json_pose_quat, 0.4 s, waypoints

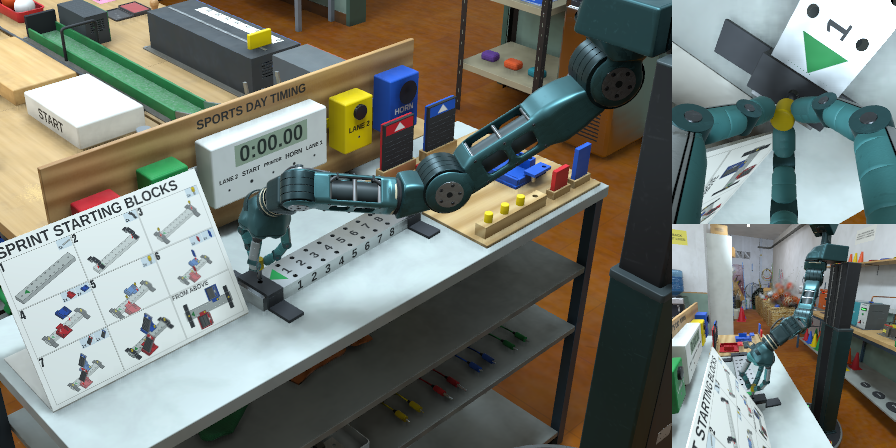R 476 483 92, 23 1 -97, -97 -10 -23, 14, tips 0 -16 150, 13 7 150, -12 7 150. Base. Camera -809 1355 1132, 65 -54 -53, -64 -77 0
{"arm": {"position": [0.476, 0.483, 0.092], "rotation": [0.084, -0.736, 0.667, -0.082], "gripper": 0.014, "thumb": [0.000, -0.016, 0.150], "index": [0.013, 0.007, 0.150], "middle": [-0.012, 0.007, 0.150]}, "base": [0.000, 0.000, 0.000]}

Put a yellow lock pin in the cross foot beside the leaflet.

{"arm": {"position": [0.477, 0.482, 0.090], "rotation": [0.087, -0.735, 0.669, -0.062], "gripper": 0.000, "thumb": [0.000, -0.006, 0.145], "index": [0.000, 0.000, 0.142], "middle": [0.001, 0.000, 0.142]}}
